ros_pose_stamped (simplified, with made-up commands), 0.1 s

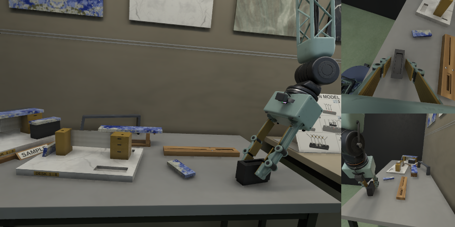R 293 -427 906, 53 13 -84, 23 -97 0, 56. Camera 627 94 1151, -12 -97 -19, -99 11 7
pose: {position: {x: 0.2934, y: -0.4270, z: 0.9057}, orientation: {x: -0.953, y: -0.109, z: -0.281, w: 0.034}}
gripper: {position: 0.0560}

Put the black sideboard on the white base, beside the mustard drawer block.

pose: {position: {x: 0.2934, y: -0.4270, z: 0.9057}, orientation: {x: -0.953, y: -0.110, z: -0.282, w: 0.030}}
gripper: {position: 0.0220}
